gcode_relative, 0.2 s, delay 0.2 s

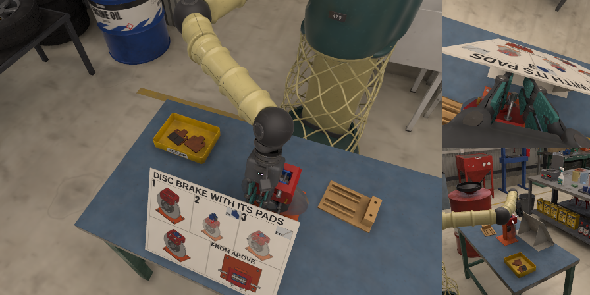R 903 106 239, 33 6 -94, 19 -98 0, 22. Base. Camera 1232 272 976, -46 -38 -80, -57 82 -6

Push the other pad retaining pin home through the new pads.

G91 G1 X0.3 Y-0.8 Z0.2 A0.1 B-0.3 C0.0 S0.5
